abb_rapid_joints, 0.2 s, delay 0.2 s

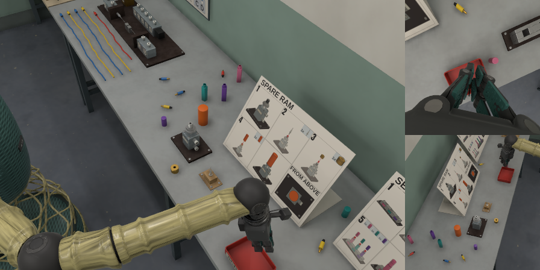R joints 111 49 72 62 96 83 -150, 945 -547 121, 22 -7 -97, -32 -95 0, 7. Torso joints 406. Base. Camera 702 -1033 1130, 10 67 -74, 99 -15 0
MoveAbsJ [111.1,48.7,72.2,61.7,96.3,83.2,-150.1], vmax, fine, tool0;
g_MoveTo 6.6;
Set_torso [406.4];
Set_base [0.0,0.0,0.0];

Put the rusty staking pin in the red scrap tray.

MoveAbsJ [106.9,50.5,72.4,64.3,93.4,78.2,-147.4], vmax, fine, tool0;
g_MoveTo 0.2;
Set_torso [407.7];
Set_base [0.2,0.0,0.0];
